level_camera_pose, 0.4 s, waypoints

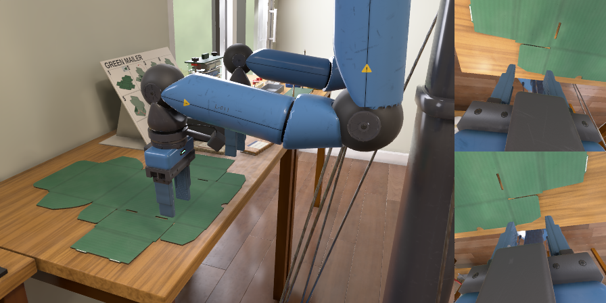R 21 358 946, -3 100 -7, 38 8 92, 50. L -98 358 663, 3 100 8, 38 -8 92, 50. Base. Camera 439, 0 36 93, 100 0 0
R505589487497600493538508592050 L475589416503600508538492592050 B500500500

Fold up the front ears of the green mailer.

R505593487 L475593416503600508538492592050
